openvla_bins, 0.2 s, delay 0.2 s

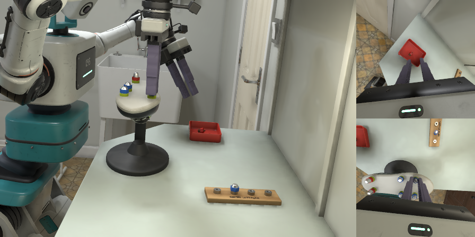R -62 -71 1048, -8 96 28, -9 27 -96, 17. L 37 -83 1417, 42 90 12, 65 -21 -73, 30. Base. Camera 450, 8 -96 -28

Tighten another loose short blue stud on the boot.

128 128 128 124 180 144 0 128 128 128 128 128 128 60 128 128 128
